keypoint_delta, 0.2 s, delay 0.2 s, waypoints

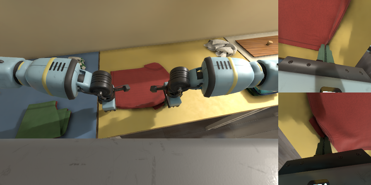R 145 502 249, 0 100 5, -15 -5 99, 3. L -132 502 227, 1 100 3, 15 3 -99, 3. Base. Head 0 58. Camera 517, 0 85 53, 100 0 0

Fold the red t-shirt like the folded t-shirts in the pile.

R501496488501500495502499505 L499502501502500496500500504 B500500500 E499498
